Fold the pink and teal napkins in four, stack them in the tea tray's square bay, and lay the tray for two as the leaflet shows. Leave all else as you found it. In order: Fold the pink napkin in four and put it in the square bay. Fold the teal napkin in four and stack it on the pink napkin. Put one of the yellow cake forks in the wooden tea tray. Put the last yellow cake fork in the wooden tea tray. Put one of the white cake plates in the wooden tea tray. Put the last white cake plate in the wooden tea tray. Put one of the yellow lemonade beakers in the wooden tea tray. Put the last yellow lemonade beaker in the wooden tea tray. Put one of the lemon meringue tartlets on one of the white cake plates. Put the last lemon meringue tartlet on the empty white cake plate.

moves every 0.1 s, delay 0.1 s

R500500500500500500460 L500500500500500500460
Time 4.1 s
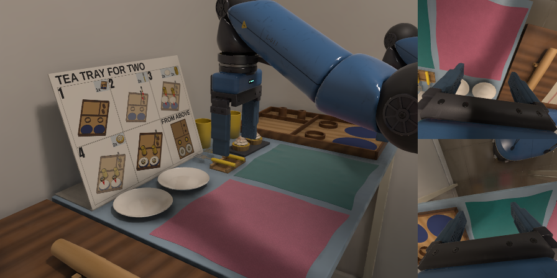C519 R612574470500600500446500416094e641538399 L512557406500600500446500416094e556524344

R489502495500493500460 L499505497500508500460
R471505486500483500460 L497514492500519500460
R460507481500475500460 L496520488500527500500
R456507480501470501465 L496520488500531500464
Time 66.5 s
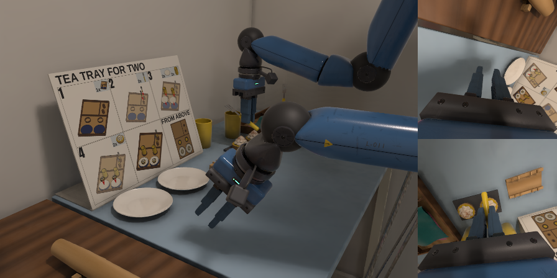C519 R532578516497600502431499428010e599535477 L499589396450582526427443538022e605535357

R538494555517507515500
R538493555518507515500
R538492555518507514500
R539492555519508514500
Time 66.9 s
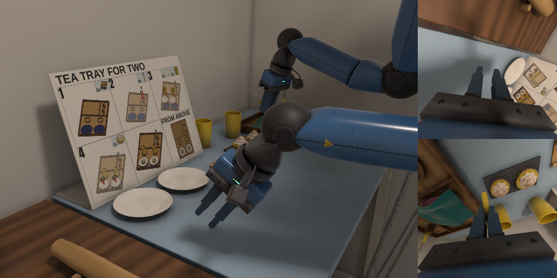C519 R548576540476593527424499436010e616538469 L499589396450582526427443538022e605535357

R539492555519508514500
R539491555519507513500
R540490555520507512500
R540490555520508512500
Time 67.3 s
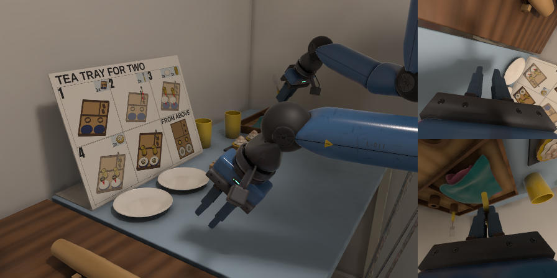C519 R565572564463576554417499444010e622538462 L499589396450582526427443538022e605535357

R540491554520508512500
R541494554519507511500
R542500553518507509500
R538511546515506507500
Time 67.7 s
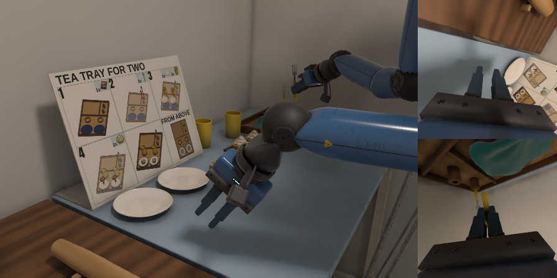C519 R582569587458550576412499452010e620538463 L499589396450582526427443538022e605535357

R527526532508504504500
R516528518503503501500
R508516507
hold
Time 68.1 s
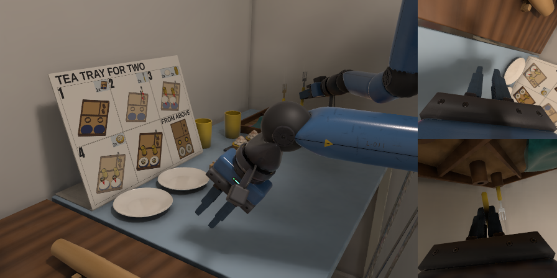C519 R592578599460539583410499457010e620538472 L499589396450582526427443538022e605535357

hold
hold
R499505501
R499510501
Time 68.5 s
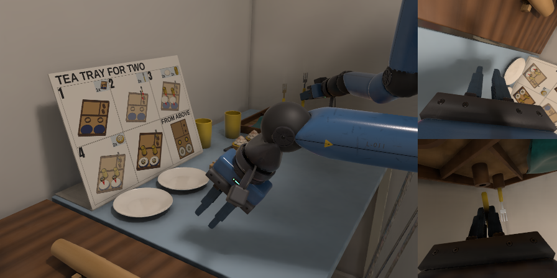C519 R593578599460539583410500457010e620538472 L499589396450582526427443538022e605535357

R500511501501500500500
R500511500
R500507500
hold
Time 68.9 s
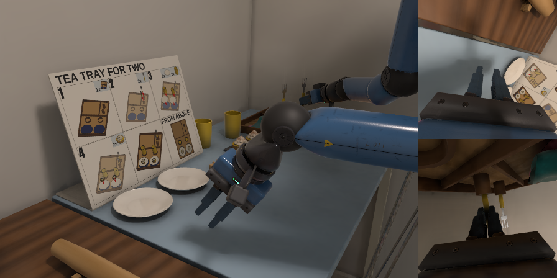C519 R592583599460539583410500457010e619537474 L499589396450582526427443538022e605535357

hold
R500506500
R500511500
R500511500
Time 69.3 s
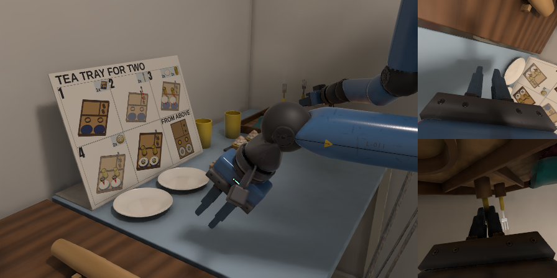C519 R592585599460539583410500457010e619537474 L499589396450582526427443538022e605535357

R501510500500500500516
R501506500
hold
hold
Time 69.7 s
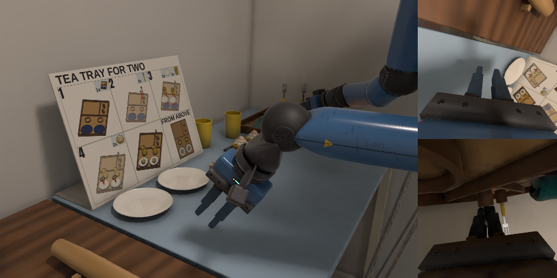C519 R593589599460539583410500457010e619537476 L499589396450582526427443538022e605535357

hold
hold
hold
hold
